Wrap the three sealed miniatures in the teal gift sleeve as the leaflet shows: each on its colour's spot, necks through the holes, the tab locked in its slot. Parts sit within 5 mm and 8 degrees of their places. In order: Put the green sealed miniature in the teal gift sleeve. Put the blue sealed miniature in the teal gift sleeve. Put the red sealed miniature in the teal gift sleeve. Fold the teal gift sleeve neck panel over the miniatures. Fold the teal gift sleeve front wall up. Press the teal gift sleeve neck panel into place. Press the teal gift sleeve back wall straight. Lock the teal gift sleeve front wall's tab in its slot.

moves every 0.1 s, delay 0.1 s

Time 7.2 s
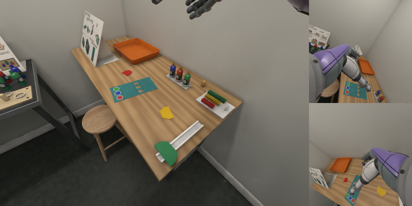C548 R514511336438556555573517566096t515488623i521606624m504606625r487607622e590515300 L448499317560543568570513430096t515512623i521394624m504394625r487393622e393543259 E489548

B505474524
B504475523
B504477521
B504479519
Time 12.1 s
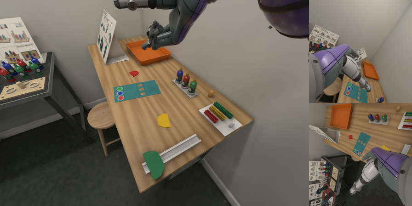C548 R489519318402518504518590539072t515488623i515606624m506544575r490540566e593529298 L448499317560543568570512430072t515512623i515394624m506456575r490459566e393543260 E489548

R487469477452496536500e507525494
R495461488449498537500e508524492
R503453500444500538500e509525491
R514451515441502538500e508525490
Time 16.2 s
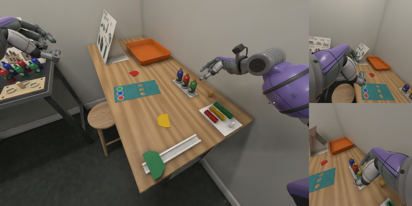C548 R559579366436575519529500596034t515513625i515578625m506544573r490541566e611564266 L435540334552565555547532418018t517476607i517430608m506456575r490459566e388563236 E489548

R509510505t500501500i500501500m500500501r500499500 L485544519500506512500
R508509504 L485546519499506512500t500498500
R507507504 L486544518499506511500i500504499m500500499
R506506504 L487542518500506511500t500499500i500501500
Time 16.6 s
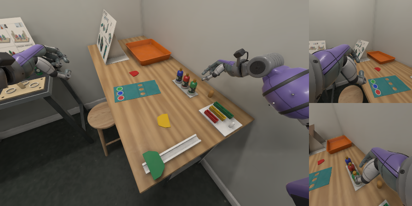C548 R563583368436575519529500596027t515518624i516576625m506544574r490540566e611565266 L428559342545574550533538414017t517476606i517432608m506456574r490459566e389566234 E489548

R505505503t500499500 L489535515500505509500t500499500
R504504501 L492525511500503507500i500498500m500500501
R502502501 L495514506500501504500i500499500
L498506503
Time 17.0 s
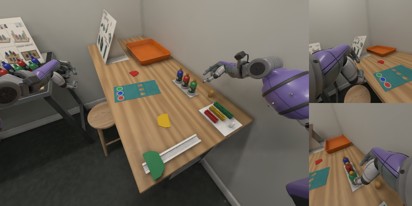C548 R565585369436575519529501596030t515516624i515577625m506544574r490540566e611565266 L424573347538579547522541412015t517474606i517432608m506456574r490459566e390567234 E489548

R500500500
L500500500
hold
hold
R493506502t500502500i500498500
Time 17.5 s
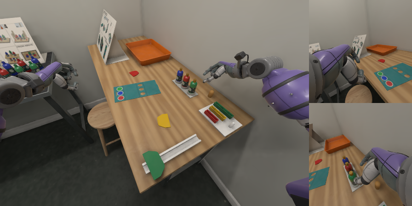C548 R565585369436575519529500596030t515516624i515577625m506544574r490540566e611565266 L423574348538580547522541412015t517474606i517432608m506456575r490459566e390568235 E489548

R485512504t500505500i500495500
R482514506500501499500t500505500
R483513505t500505500i500495500
R487510504t500504500i500496500
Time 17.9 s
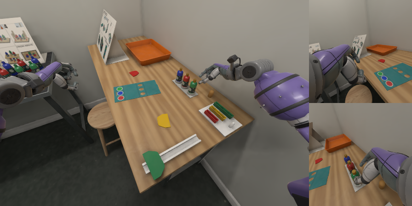C548 R559590371437575519530500596023t515520625i515573625m506544574r490540566e607570268 L423574348538580547522541412015t517474606i517432608m506456575r490459566e390568235 E489548

R491507503t500504500i500496500
R495503501t500504500i500496500
R499501500t500505500i500495500
Rt499505500i499495500
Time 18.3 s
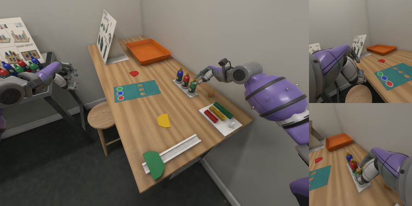C548 R556593372437575519530500596016t515525625i516568625m506544574r490540566e605571269 L423574348538580547522541412015t517474606i517432608m506456575r490459566e390568235 E489548

Rt500505500i500495500
Rt500505500i500495500
Rt500505500i500495500
Rt500505500i500495500
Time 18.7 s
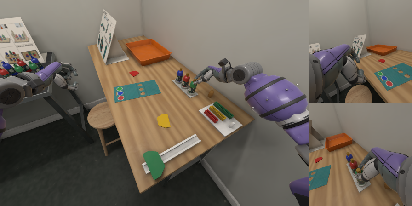C548 R556593372437575519530500596007t515531625i516562626m506544574r490540566e605571269 L423574348538580547522541412015t517474606i517432608m506456575r490459566e390568235 E489548

Rt500505500i501494500
Rt500503499i501496499
Rt500509497i501491497m500500498r500501498
Rt501515494i502486494m500500497r500500497
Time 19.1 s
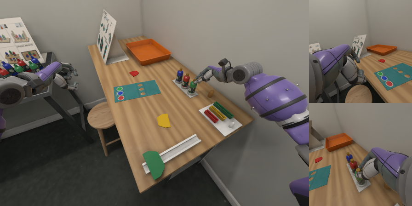C548 R556592372437575519530500595004t515533625i516560626m506544574r490540566e605571269 L423574348538580547522541412015t517474606i517432608m506456575r490459566e390568235 E489548

Rt502516494i503485494m500500497r500500497
Rt502517494i503484494m500500497r500500497
Rt502516495m500500497r500500497
R500498500m500500497r500500497
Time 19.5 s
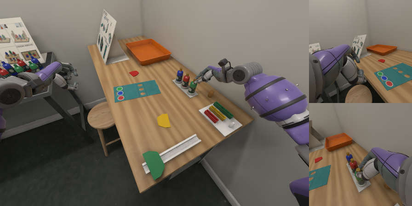C548 R556593372437575519530500596002t515535624i517559625m506544570r490540562e605571269 L423574348538580547522541412015t517474606i517432608m506456575r490459566e390568235 E489548

R500490500m500500497r500501497
R498481500
R487476498501501500500m500500497r500501497
R473475496
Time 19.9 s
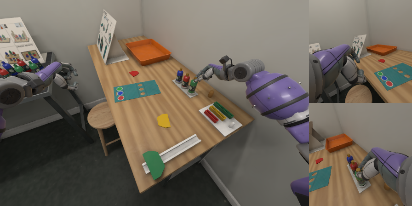C548 R555588372437575520530500595002t515535624i516559625m506544567r490541558e605570271 L423574348538580547522541412015t517474606i517432608m506456575r490459566e390568235 E489548

R460482493500502500500m500500497r500501498
R452489492500503500500
R448493492500503500500
R447493493500502500500t503516495m500501498r500501500
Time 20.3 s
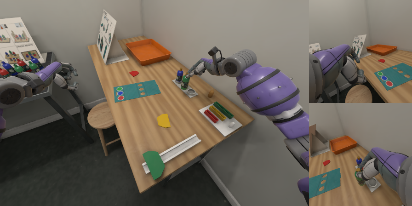C548 R538581369438575522533500594002t515535624i516559625m506544564r490542556e596574277 L423574348538580547522541412015t517474606i517432608m506456575r490459566e390568235 E489548

R447495494500502501500
R448496496500503501500
R447498499500503500500e461507520
R446499502500503500500e458504520
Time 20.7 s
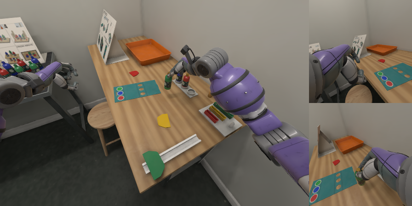C548 R515579367438575525537500593002t515535624i516559625m506545562r490543556e581579285 L423574348538580547522541412015t517474606i517432608m506456575r490459566e390568235 E489548

R448501505500503500500e456503518
R448503508500503500500e454501516
R448505511500503500500e453498514
R449506513500503500500e453495512
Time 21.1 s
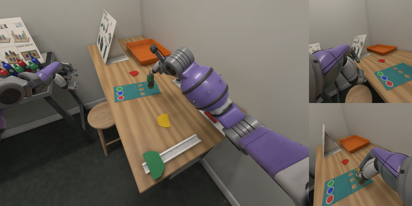C548 R493580370440575527541500591002t515535624i516559625m506545562r490543556e561579292 L423574348538580547522541412015t517474606i517432608m506456575r490459566e390568235 E489548

R450507514e454493510
R451508515501502500500e454490508
R452509515501503500500e454488506
R453510513500503500500e455486504
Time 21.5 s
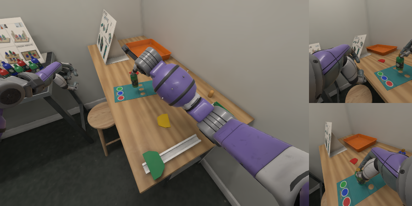C548 R471583377441575529544500590002t515535624i516559625m506545562r490543556e541575296 L423574348538580547522541412015t517474606i517432608m506456575r490459566e390568235 E489548

R459513509500503500500e461488501
R465515505e469487500
R473515503501502501500e479487502
R483511502501502501500e488489503
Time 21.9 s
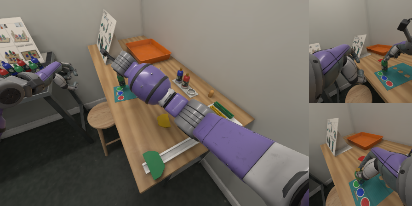C548 R454589380442575531547500588002t515535624i516559625m506545562r490543556e528569297 L423574348538580547522542412015t517474606i517432608m506456575r490459566e390568235 E489548

R492507501e495494502
hold
hold
hold
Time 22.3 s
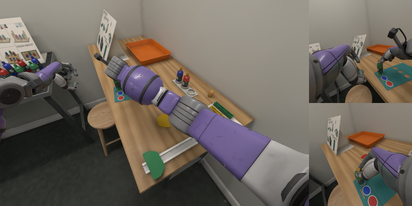C548 R451591381442575532548500588002t515535624i516559625m506545562r490543556e526567297 L423574348538580547522541412015t517474606i517432608m506456575r490459566e390568235 E489548

hold
R500504503499500499500
R500507505e497494503
R499507504499501500500e499493504
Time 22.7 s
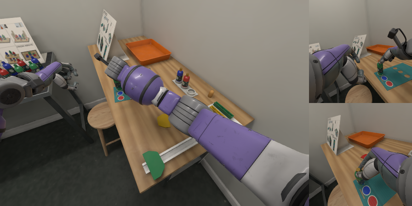C548 R451592381443575532548500588002t515535624i516559625m506545562r490543556e525566298 L423574348538580547522541412015t517474606i517432608m506456575r490459566e390568235 E489548

R501505502e502495504
Re501498501
hold
R500501500
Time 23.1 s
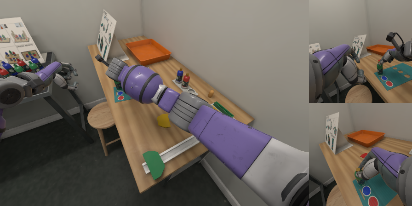C548 R451594382443575532549501587002t516535624i516559625m506545562r490543556e526565299 L423574348538580547522542412015t517474606i517432608m506456575r490459566e390568235 E489548

hold
R500501500t502512496i501488496
Rt501504499i501496499
R501500500t500499500i500501500e504498503
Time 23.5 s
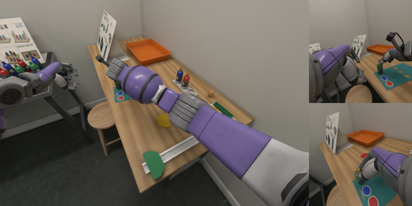C548 R451594382443575532549500587003t516535624i516559626m506545562r490543556e526565299 L423574348538580547522541412015t517474606i517432608m506456575r490459566e390568235 E489548

R503499499t500499500i500501500e507497505
R504496498t500498500i500502500e508497505
R507488497t500498500i500502500
R513480496500499500500t500494500i500505500m500500502r500499501
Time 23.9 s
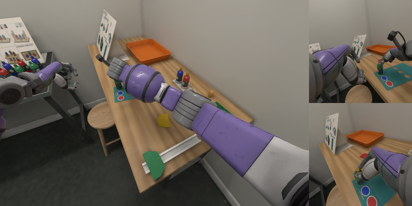C548 R453591381443575532549500587007t516532625i516562626m506545562r490543556e529564300 L423574348538580547522541412015t517474606i517432608m506456575r490459566e390568235 E489548

R528479499500498500500t499490500i499510500r500499505
R542483503500498500500t499486500i499514500m500499507r500497506
R551489507500497501500t499488500m500498508r500498506
R553492509500496501500m500499508r500499505
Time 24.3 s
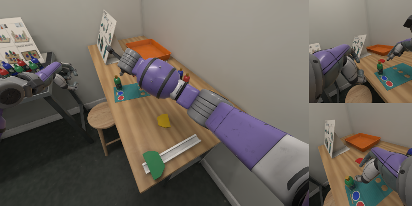C548 R469584382441575531547500589026t515519625i515575626m506544569r490540562e545566302 L423574348538580547522541412015t517474606i517432608m506456575r490459566e390568235 E489548

R555494510500496501500t500497500
R555494510500496501500r500500502
R556496510500496501500m500500501
R557497510500496501500e545495493
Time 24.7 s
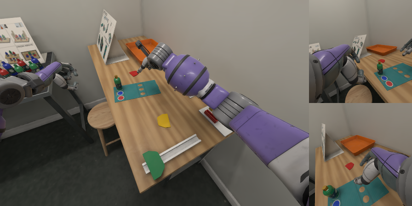C548 R492582386439574527541501591030t515516625i515577626m506544573r490540566e565567300 L423574348538580547522541412015t517474606i517432608m506456575r490459566e390568235 E489548

R555500510500497501500m500500501e542493491
R557501511501497501500e539493489
R556502510501496501500e536493488
R555505509500496501500e532492488
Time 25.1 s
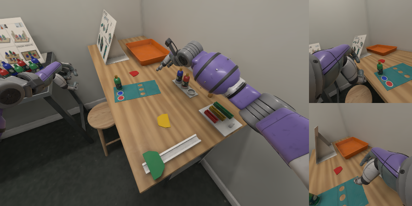C548 R516582390436573525536500593030t515516625i515577626m506544574r490540566e582564295 L423574348538580547522541412015t517474606i517432608m506456575r490459566e390568235 E489548

R555505510500497501500
R556506510500497501500
R552507509500497501500
R548506508501497501500
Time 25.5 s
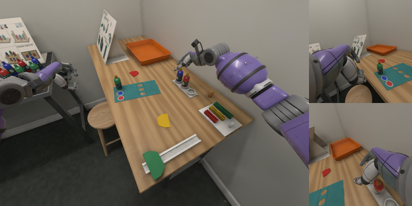C548 R539585394434572522532501595030t515516625i515577626m506544574r490540566e592561291 L423574348538580547522541412015t517474606i517432608m506456575r490459566e390568235 E489548

R538505507501497500500
R525503505
R512501502
R504500500500500500500
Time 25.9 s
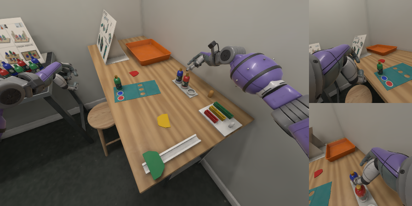C548 R551586396433572520529500596030t515516625i515577626m506544574r490540566e594560290 L423574348538580547522541412015t517474606i517432608m506456575r490459566e390568235 E489548

hold
hold
hold
R492506503t500506500i500494500
R485511505
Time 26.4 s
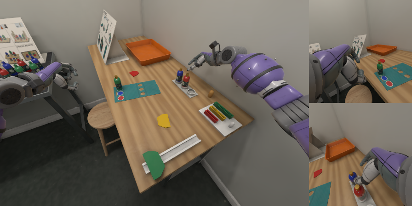C548 R551586396433572520529500596030t515516625i515577626m506544574r490540566e593560290 L423574348538580547522541412015t517474606i517432608m506456575r490459566e390568235 E489548

R481514506t500506500i500494500
R483513505t500505500i500494500
R487510504t500505500i500493500
R491507503t500505500i500493500
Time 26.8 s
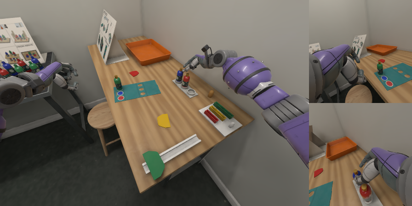C548 R544592398433572520529500596018t515523625i515569626m506544574r490540566e588562292 L423574348538580547522541412015t517474606i517432608m506456575r490459566e390568235 E489548

Rt500505500i500493500
Rt500506500i500493500
Rt500506500i501493500
Rt500506500i501493500
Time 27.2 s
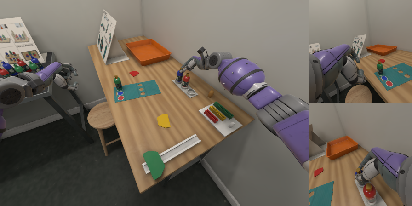C548 R542593399433572520529500596007t515530625i515560626m506544574r490540566e587563293 L423574348538580547522541412015t517474606i517432608m506456575r490459566e390568235 E489548

Rt500506500
Rt500506498i501492497m500500499
Rt501512496i502487495m500500497r500500497
Rt501517493i503482492
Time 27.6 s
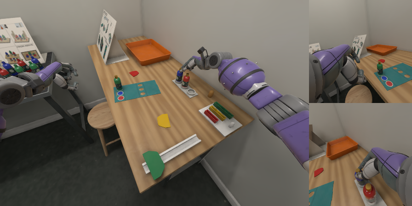C548 R542593399433572520529500596004t515532625i516557626m506544574r490540566e587563293 L423574348538580547522541412015t517474606i517432608m506456575r490459566e390568235 E489548

Ri503484493m500500497r500500497
Rt502518494i503483493m500500497r500500497
Rm500500497
Rt502517495m500500497r500500497
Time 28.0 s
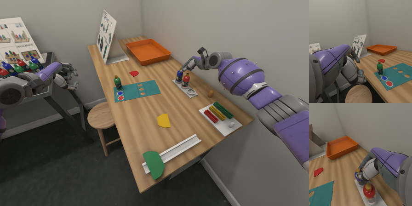C548 R542593399433572520529500596003t515533624i516557626m506544569r490540561e587563293 L423574348538580547522541412015t517474606i517432608m506456575r490459566e390568235 E489548

hold
Rm500500497r500501497
R500498500
R500490500m500500497r500501498
R497480499e506491501
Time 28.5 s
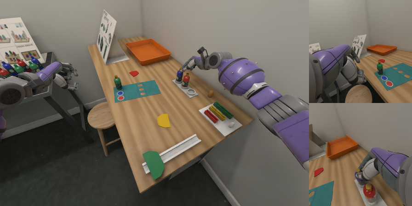C548 R542591399433572520529500596003t515533624i516557626m507544565r490541557e588562293 L423574348538580547522541412015t517474606i517432608m506456575r490459566e390568235 E489548

R485474494500501501500m500501498r500501499
R470474489500502501500
R457482484500503500500
R450488482500503500500
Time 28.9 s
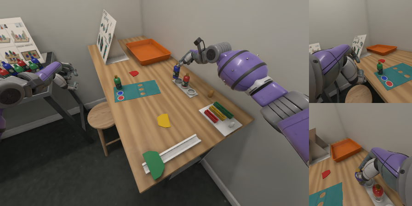C548 R531581395434571522532500595003t514533624i516557626m507545564r490542556e588561294 L423574348538580547522541412015t517474606i517432608m506456575r490459566e390568235 E489548

R446492480500503500500
R447494480500504500500
R446497480500504500500e475509507
R446499480500503500500e471508508
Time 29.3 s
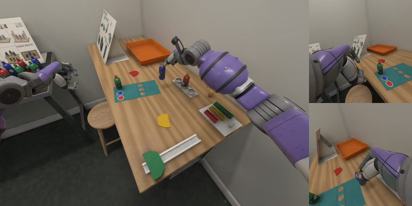C548 R508579386435571526537500593003t514533624i516557626m507545564r490542556e579565296 L423574348538580547522541412015t517474606i517432608m506456575r490459566e390568235 E489548

R447501480500503500500t503517495m500500499r500501499e468510507
R447505480500503500500e464511506
R447507481500504500500e462510504
R447508481500504500500e459509503
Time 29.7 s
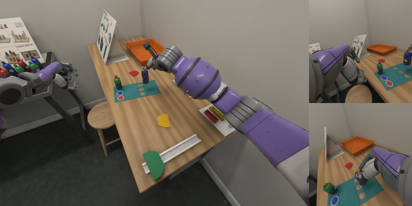C548 R485581378436571529542500591003t515533625i516557626m507545563r490543555e564569299 L423574348538580547522541412015t517474606i517432608m506456575r490459566e390568235 E489548

R448510481500503500500e458508501
R450511483500503500500e458506499
R454514489500503500500e458503498
R460517495500503500500e462501496
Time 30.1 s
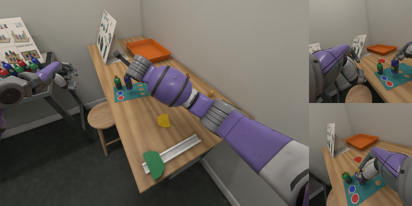C548 R464586372438572532546500589003t515533625i516557626m507545563r490543555e546572299 L423574348538580547522541412015t517474606i517432608m506456575r490459566e390568235 E489548

R470515499500502500500e470500496
R479511500500502500500e478500497
R490506501
hold
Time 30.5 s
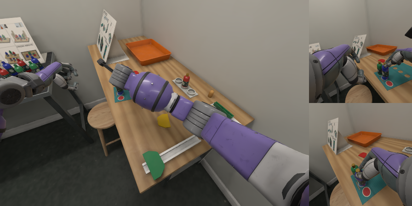C548 R454591372439572534549500587003t515533625i516557626m507545563r490543555e536572297 L423574348538580547522541412015t517474606i517432608m506456575r490459566e390568235 E489548

R500499500
hold
R500500500
hold
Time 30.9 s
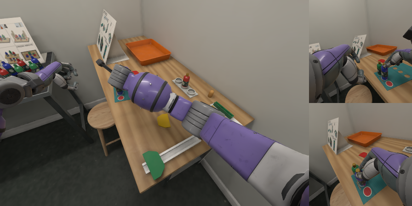C548 R454591372439572534549500587003t515533625i516557626m507545563r490543555e536572297 L423574348538580547522541412015t517474606i517432608m506456575r490459566e390568235 E489548

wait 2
R500503502
R499507503
R499508502
R499505501
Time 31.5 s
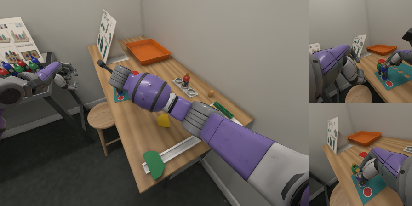C548 R454593373439572534549500587003t515533625i516557626m507545563r490543555e536572297 L423574348538580547522541412015t517474606i517432608m506456575r490459566e390568235 E489548

R500503500t503518494i503483494
R500501500
hold
hold
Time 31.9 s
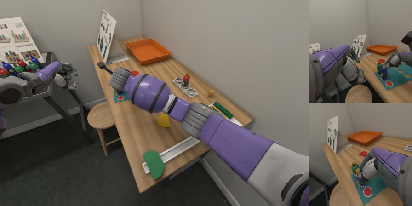C548 R454594373439571534549500587003t515533625i516557626m507545563r490543555e535572297 L423574348538580547522541412015t517474606i517432608m506456575r490459566e390568235 E489548

Rt502513496i502487495
R501500499t501504499i501495499
R502500498t500499500i500501500
R503498498t500499500i500501500
R506490497t500498500i500502500
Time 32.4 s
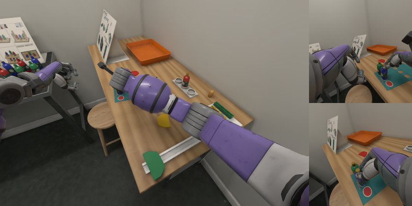C548 R455594372439572534549500587006t515531625i516558626m507545563r490543555e536573297 L423574348538580547522541412015t517474606i517432608m506456575r490459566e390568235 E489548

R510482496500499500500t500498500
R522479498t500495500i499506500m500500502r500499502
R535480500500498500500t500491500i499511499r500499505e534497506
R545487504499497500500t500487500i499515499m500499507r500499505e544497504
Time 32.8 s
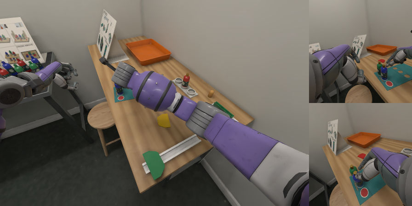C548 R461586371439571534548500588011t515528625i516562626m507545564r490542556e546572298 L423574348538580547522541412015t517474606i517432608m506456575r490459566e390568235 E489548

R550492506499497499500t500488499i500514499m500497506r500499505e547498500
R553494507500497499500t500494500i500508500m500499508r500499505e548499496
R552494507500496500500t500498500r500499505e547497494
R554495507500496500500e547494492
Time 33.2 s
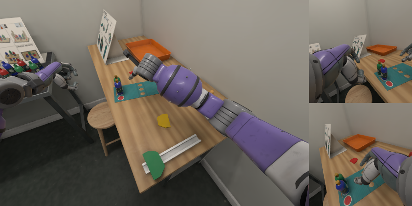C548 R483583373438572531544500590030t515515624i515577625m507543572r490541563e565571297 L423574348538580547522541412015t517474606i517432608m506456575r490459566e390568235 E489548

R553497507499497500500e544492490
R553498507499497500500e543491488
R553499507500497500500e541490486
R552500507500497499500
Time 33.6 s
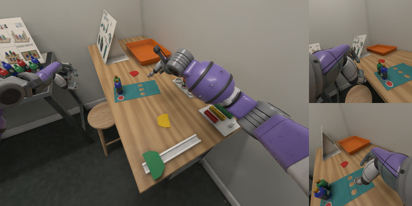C548 R505582376436572527540500592030t515516625i515578626m507544574r490541566e584568292 L423574348538580547522541412015t517474606i517432608m506456575r490459566e390568235 E489548

R553501507500496499500
R554503507500496500500
R554505507500497500500
R553506507499497500500
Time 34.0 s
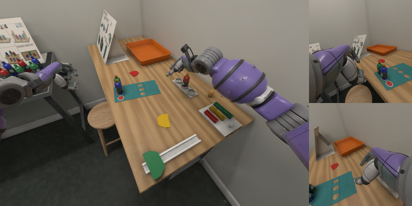C548 R528583379436573524535500594030t515516625i515578626m507544574r490541566e598563285 L423574348538580547522541412015t517474606i517432608m506456575r490459566e390568235 E489548

R552506507499497500500e525483486
R550506507500497499500
R546505506500498499500
R534504504500498500500
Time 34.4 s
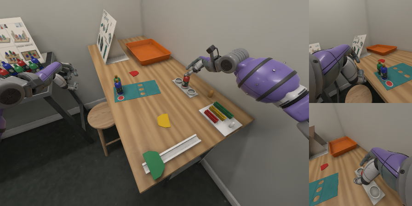C548 R550585381435573521531500595030t515516625i515578626m507544574r490541566e606557279 L423574348538580547522541412015t517474606i517432608m506456575r490459566e390568235 E489548

R524503503
R512501502
hold
hold
